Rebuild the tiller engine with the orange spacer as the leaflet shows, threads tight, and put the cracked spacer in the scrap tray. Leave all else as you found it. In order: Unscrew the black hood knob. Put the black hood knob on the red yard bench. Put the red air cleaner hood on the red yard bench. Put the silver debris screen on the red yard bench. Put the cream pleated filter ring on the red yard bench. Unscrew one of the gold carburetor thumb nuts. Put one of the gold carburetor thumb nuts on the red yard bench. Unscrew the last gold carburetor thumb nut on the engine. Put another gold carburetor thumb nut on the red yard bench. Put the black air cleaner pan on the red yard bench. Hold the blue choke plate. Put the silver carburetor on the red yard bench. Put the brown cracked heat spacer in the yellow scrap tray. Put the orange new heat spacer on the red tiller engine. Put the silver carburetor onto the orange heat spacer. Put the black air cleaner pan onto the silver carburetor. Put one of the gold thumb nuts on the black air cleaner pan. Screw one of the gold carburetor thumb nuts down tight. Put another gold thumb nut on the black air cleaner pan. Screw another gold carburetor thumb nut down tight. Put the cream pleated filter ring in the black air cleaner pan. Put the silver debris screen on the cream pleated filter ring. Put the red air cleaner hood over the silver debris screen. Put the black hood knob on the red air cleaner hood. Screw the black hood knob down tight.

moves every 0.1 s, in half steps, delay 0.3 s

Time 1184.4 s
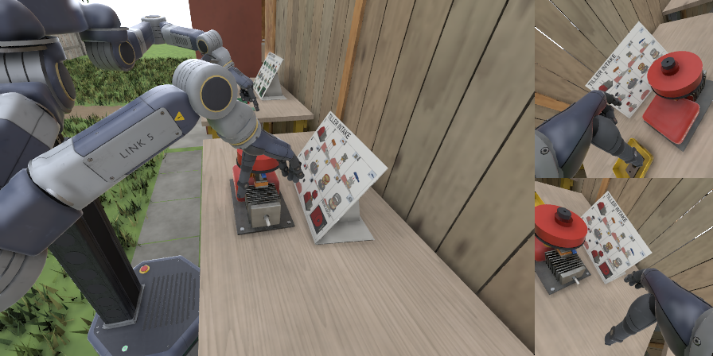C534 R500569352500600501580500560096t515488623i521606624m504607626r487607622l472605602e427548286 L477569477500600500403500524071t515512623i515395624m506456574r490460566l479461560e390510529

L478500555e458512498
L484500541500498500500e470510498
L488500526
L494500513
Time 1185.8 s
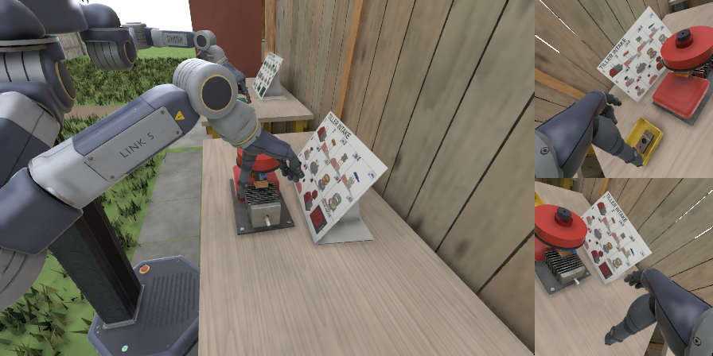C534 R500569352500600500580500560096t515488623i521606624m504607626r487607622l472605602e427548286 L469569499500600500402500522071t515512623i515395624m506456574r490460566l479461560e369515529

hold
hold
hold
hold
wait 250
done
